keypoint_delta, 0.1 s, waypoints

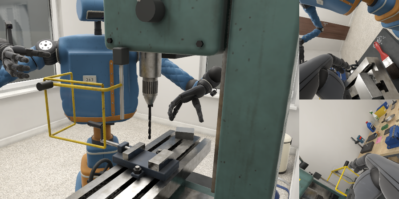R -345 83 760, 98 12 -13, -14 14 -98, 96, tips 17 -13 122, 29 106 124, 6 107 125, -18 107 121. L 147 325 921, -15 77 -62, 97 0 -24, 96, tips 17 12 122, 29 -105 124, 6 -106 125, -18 -106 121. Camera 1356, 0 26 96, 100 -1 0

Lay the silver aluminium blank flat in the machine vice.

R500500500 L498524490490501502505500501t500493501i500505501m500505500r500507500
